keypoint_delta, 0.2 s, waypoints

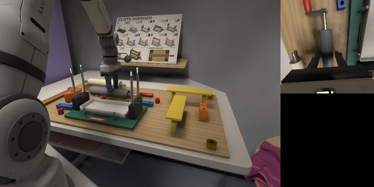R -134 252 707, -1 100 -2, -32 -2 -95, 52. Camera 299, -1 36 93, 100 2 0

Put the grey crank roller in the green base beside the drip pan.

R500515500500500500500501500
